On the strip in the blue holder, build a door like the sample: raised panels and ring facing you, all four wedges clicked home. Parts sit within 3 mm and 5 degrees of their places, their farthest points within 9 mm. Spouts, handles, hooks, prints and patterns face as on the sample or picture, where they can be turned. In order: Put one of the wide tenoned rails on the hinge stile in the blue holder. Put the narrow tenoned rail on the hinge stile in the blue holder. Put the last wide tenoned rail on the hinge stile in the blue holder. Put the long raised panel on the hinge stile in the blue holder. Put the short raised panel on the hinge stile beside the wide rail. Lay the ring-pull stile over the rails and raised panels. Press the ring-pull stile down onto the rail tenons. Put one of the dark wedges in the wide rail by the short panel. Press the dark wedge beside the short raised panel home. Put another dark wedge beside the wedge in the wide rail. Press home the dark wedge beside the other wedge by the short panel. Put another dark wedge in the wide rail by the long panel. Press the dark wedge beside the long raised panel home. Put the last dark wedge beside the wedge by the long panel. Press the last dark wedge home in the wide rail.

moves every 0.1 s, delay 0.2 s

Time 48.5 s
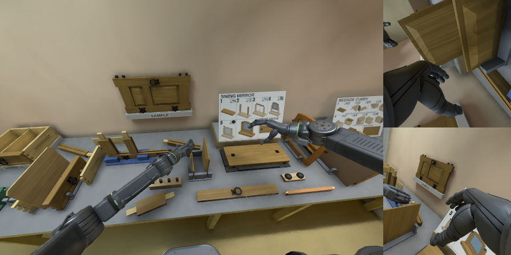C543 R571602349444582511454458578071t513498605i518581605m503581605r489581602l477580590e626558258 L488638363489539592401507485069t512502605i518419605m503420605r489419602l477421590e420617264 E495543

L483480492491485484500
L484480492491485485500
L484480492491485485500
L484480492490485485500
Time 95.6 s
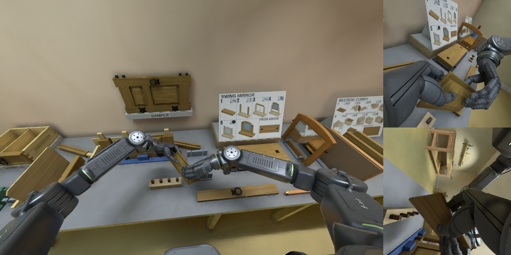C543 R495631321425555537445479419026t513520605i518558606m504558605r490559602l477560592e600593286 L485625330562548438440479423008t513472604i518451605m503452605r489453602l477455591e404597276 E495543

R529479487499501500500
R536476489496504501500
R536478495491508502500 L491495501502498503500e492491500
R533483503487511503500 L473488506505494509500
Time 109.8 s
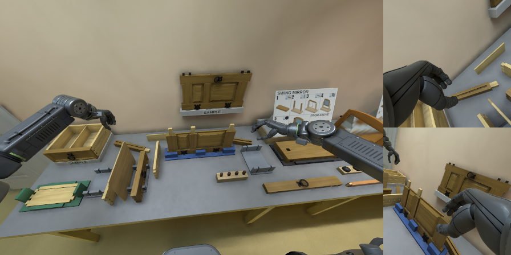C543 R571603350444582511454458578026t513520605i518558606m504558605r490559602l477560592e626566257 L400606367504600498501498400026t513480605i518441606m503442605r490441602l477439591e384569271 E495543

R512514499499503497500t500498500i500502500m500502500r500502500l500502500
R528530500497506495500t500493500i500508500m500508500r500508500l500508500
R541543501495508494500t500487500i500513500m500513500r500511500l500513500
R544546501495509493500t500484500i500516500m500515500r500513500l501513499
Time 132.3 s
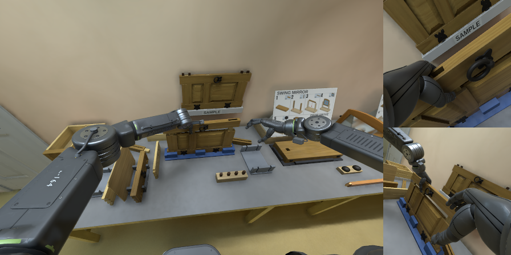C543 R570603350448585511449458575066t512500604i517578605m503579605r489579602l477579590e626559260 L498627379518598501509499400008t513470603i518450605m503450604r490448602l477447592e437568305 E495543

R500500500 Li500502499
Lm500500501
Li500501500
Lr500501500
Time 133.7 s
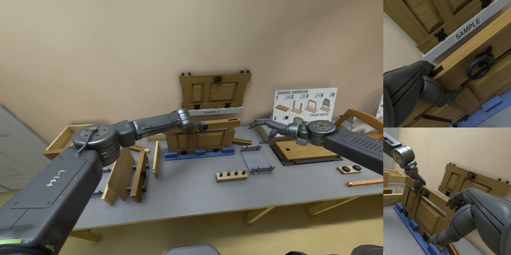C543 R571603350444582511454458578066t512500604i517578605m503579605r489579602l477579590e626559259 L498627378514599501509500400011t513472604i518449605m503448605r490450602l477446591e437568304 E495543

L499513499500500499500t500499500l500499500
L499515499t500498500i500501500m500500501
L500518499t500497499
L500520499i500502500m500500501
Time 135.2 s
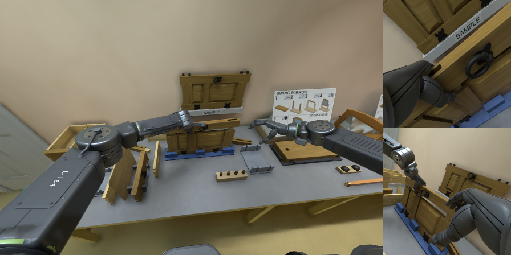C543 R571603350444582511454458578066t512500604i517578605m503579605r489579602l477579590e626559261 L497628379512599503509502400009t513472604i518450605m504450603r490449602l476445591e438569306 E495543

L498505498500500501500t500494499
L498502498500500501500
L498499498500500502500t499495499i499502499
Lt499497499i499500500
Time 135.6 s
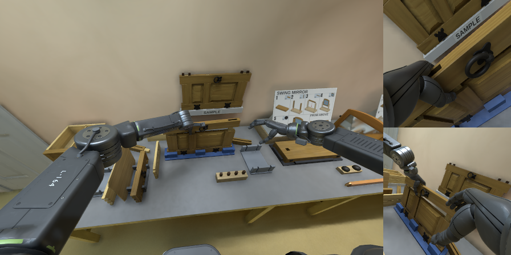C543 R571603350444582511454458578066t512500604i517578605m503579605r489579602l477579590e626559259 L497628378511599503509502400008t514472604i518451605m504451604r490449602l476445591e438568305 E495543

L498500498t499499499
L498502498t499499500i500500501
L498504499501500500500t499500500m499498501
L498506500
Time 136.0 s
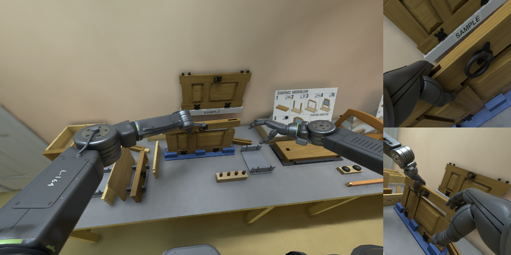C543 R571603350444582511454458578066t512500604i517578605m503579605r489579602l477579590e626559259 L497628378509600503508502400009t514472604i517450605m504451604r490449602l477445591e438568304 E495543

L499509499e504501500
L499512499i500499500e505503500
L499516498m500498501
L499519498
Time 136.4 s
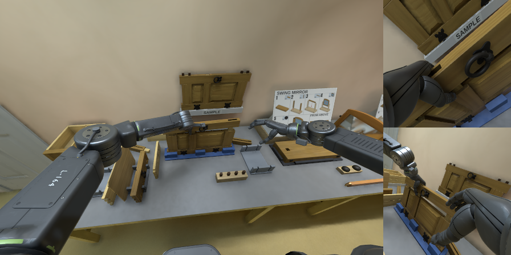C543 R571603350444582511454458578066t512500604i517578605m503579605r489579602l477579590e626559260 L497628379509599505508504400009t513473604i517451605m503451604r490449602l477445591e438567305 E495543

L498522498
L498523498
hold
L498523499t500497500i500501500m500499501
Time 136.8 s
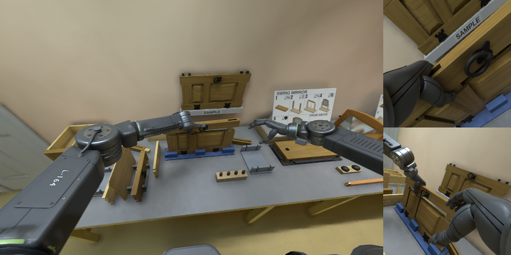C543 R571603351444582511454458578066t512500604i517578605m503579605r489579602l477579590e626559261 L497628380509599505508505400009t513472604i517450605m503451603r490449602l477445591e439568307 E495543

Lt500496499m500500501
Lt500495499i500502500
hold
Lt500493499i500503500
L498521499
L498518499498500501500
L498516500t500495499
L498513500t500497499i500502500
L498510499499500501500i500501500m500499501
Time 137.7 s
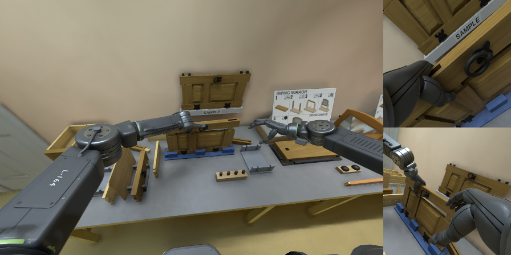C543 R571603351444582511454458578066t512500604i517578605m503579605r489579602l477579590e626559261 L497628379509599505508504400009t513472604i517450605m503450604r490449602l477445591e438568307 E495543

L498508499t499498500
R499500501500501500500 L498505498t499499500
L498503498500500501500
L498501498i500500501
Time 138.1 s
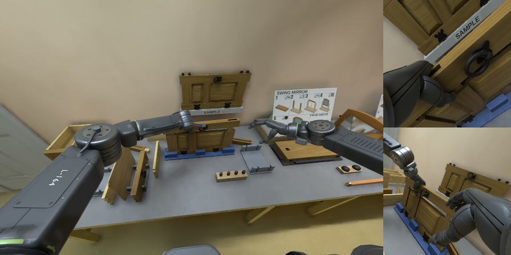C543 R571603350444582511454458578066t512500604i517578605m503579605r489579602l477579590e626559260 L497628379508600505507504400009t514472604i518450605m503451604r490449602l477445591e438567305 E495543

L498500499500500502500t499500500
hold
L498502499i500499500
L498504498500500500500
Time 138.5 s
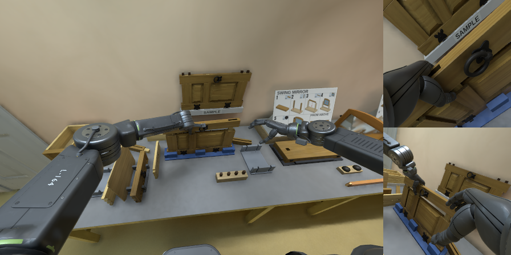C543 R571603350444582511454458578066t512500604i517578605m503579605r489579602l477579590e626558258 L497627378507600505507504400009t513472604i518451606m503450604r490449602l477445591e438567305 E495543

L498506497
L498509497
L498512498
L498515498
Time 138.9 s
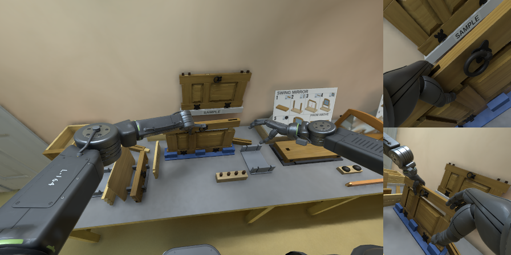C543 R571603350444582512454458578066t512500604i517578605m503579605r489579602l477579590e626559259 L497628378507600505507505400009t513472604i518450605m503450604r490449602l477445591e438567305 E495543

L498518499
L498521499
L498523499
L498524499
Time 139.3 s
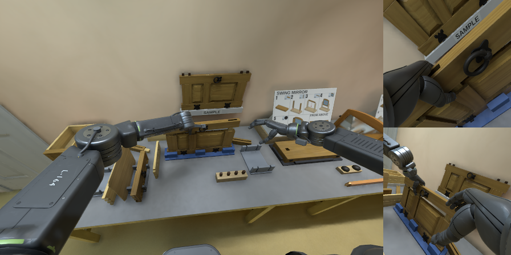C543 R571603350444582512454458578066t512500604i517578605m503579605r489579602l477579590e626559260 L497628379507600506507506400010t513472604i518450605m503450604r490449602l477445591e439568306 E495543

hold
Lt500499500i500501500
L499503503500500500500t500497500
hold
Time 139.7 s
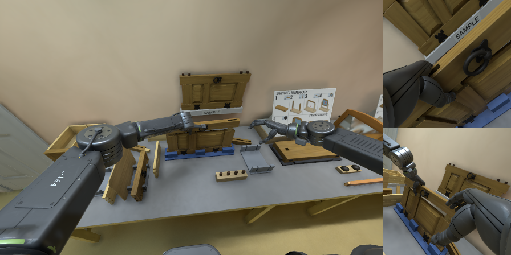C543 R571603351444582512454458578066t512500604i517578605m503579605r489579602l477579590e626559261 L497628380507600506507506400010t513472604i518450605m503449604r490449602l477445591e439568307 E495543

hold
L499503501
R499499498
hold
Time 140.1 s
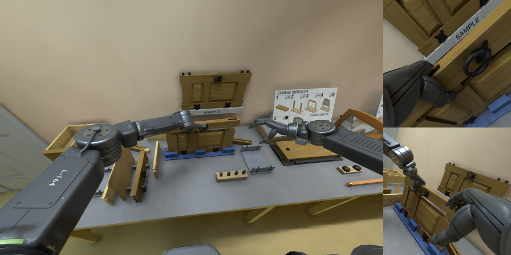C543 R571603350444582511454458578066t512500604i517578605m503579605r489579602l477579590e626559259 L497627379507600506507505400010t513473604i518450605m503450605r490449602l477445591e438568305 E495543

L499503499500500501500t500498500
L498503499501500502500
L498503498501501503500t500499500
L498504498i500499500
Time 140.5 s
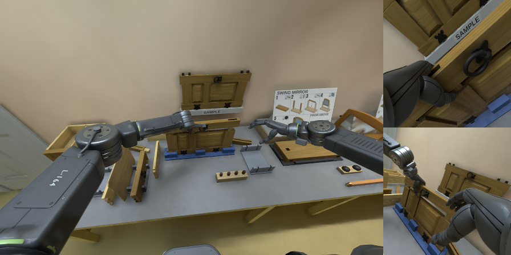C543 R571603350444582512454458578066t512500604i517578605m503579605r489579602l477579590e626559259 L497628379506600506506505400010t513472604i518450605m503450605r490449602l477445591e439568305 E495543

L498506498
L498507500
L498509501t499500500
L498512501
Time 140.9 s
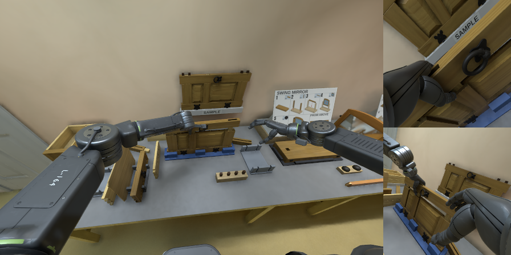C543 R571603350444582512454458578066t512500604i517578605m503579605r489579602l477579590e626559259 L497628379504600506505506400010t514472604i518449605m503450605r490449602l477445591e439568305 E495543

L498516501
L498519500
L498522500
L498525501t499499500i500501500
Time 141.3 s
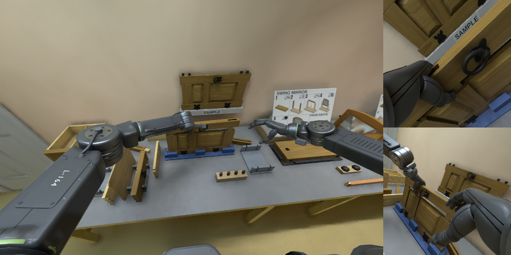C543 R571603351444582512454458578066t512500604i517578605m503579605r489579602l477579590e626559261 L497628380505600507505506400010t514472604i518449605m503449604r490449602l477445591e439569306 E495543

L498527501t499497500i500503500m500501501
Lt500494499i500504499
L499503504t500492498i500505498m500502500r500501500
L499503505499500500500
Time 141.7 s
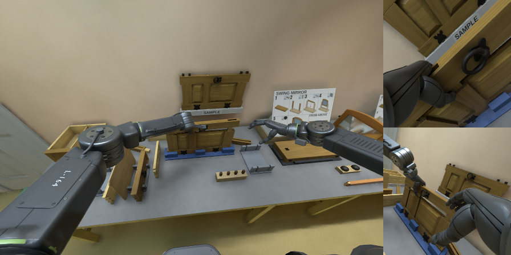C543 R571603351444582512454457578066t512500604i517578605m503579605r489579602l477579590e626559262 L497628380504600507505507400010t514472603i518449606m503449604r490449602l477445591e440569307 E495543

hold
hold
Lt500491498
hold
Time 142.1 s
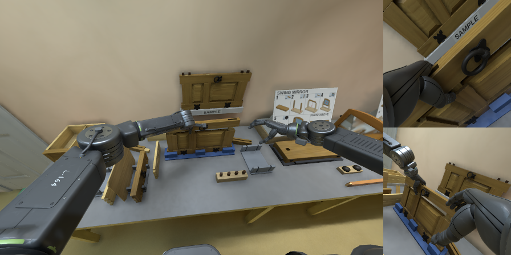C543 R571603350444582511454458578066t512500604i517578605m503579605r489579602l477579590e626559259 L497628379505600505505505400009t513472604i518451604m503451604r490450602l477445591e439568305 E495543

Lt500493499i499502500
L499503498502500501500t500495499m500500501
L498503497503500503500t500496500i500501500m500499501
L498504498t500497500
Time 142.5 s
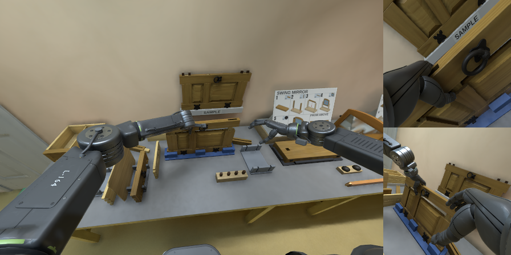C543 R571603350444582512454458578066t512500604i517578605m503579605r489579602l477579590e626559259 L497628379504600506505506400009t513472604i517450605m503451604r490450602l477445591e439568305 E495543

L498506499t500498500
L498508499i500500499
L498509498t499499500i499500500
L499512498
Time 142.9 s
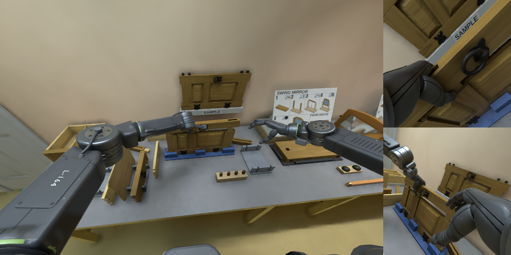C543 R571603350444582512454458578066t512500604i517578605m503579605r489579602l477579590e626559259 L497628379502600508504508400009t514472604i518450605m503450605r490450602l477444591e439568305 E495543

L499515499t499500500m500499500
L498518500i500501500
L498521500i501501500
L498524501
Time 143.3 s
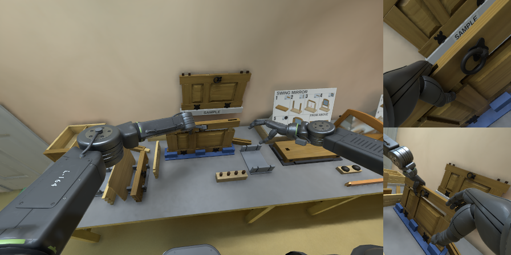C543 R571603350444582512454458578066t512500604i517578605m503579605r489579602l477579590e626559260 L497628379502600508504508400009t514471604i517449605m503450604r490450602l477444591e439569306 E495543

L498527502
L498528502t499499501m500500501
Lt499496500i500503499m500501501
L499503505499500500500
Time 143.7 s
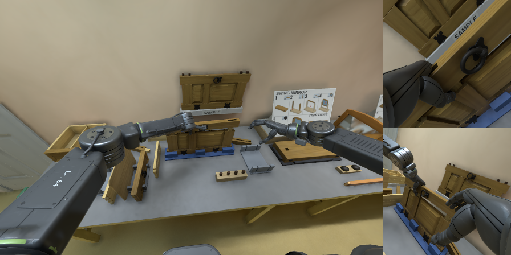C543 R571603351444582512454457578066t512500604i517578605m503579605r489579602l477579590e626559262 L497628380502600508504508400010t514471603i518449606m503449604r490450602l477444591e440570307 E495543

hold
hold
hold
hold
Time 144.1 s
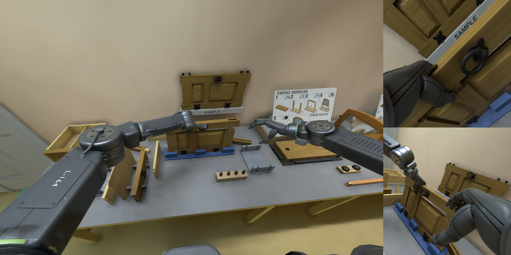C543 R571603350444582512454458578066t512500604i517578605m503579605r489579602l477579590e626559260 L497627379502600506504506400009t513472604i518450605m503450605r490450602l477444591e440569305 E495543

Lt500496499
L498504499t500497500i500501500
L498503498502500502500t500498500m500499500
L498503497503500503500
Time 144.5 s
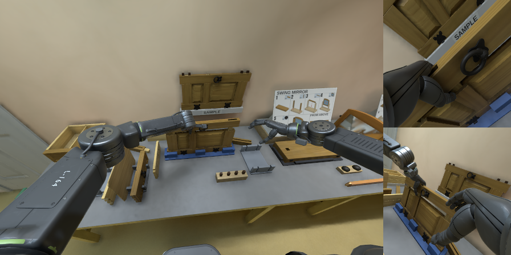C543 R571603350444582512454458578066t512500604i517578605m503579605r489579602l477579590e626559259 L497628379502600507504507400009t513472604i518450605m503450605r490450602l477444591e440569305 E495543

L498505497t500499500i500500499
L498507497
L498508499
L498510501t499500500
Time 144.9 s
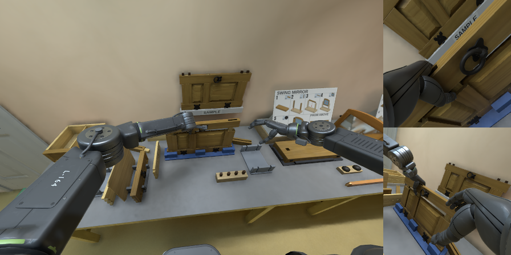C543 R571603350444582512454458578066t512500604i517578605m503579605r489579602l477579590e626559259 L497628379500600509504509400010t514472604i518450605m503449605r490450602l477444591e439569305 E495543

L498513501i500500501
L498516501
L498519500
L498522500
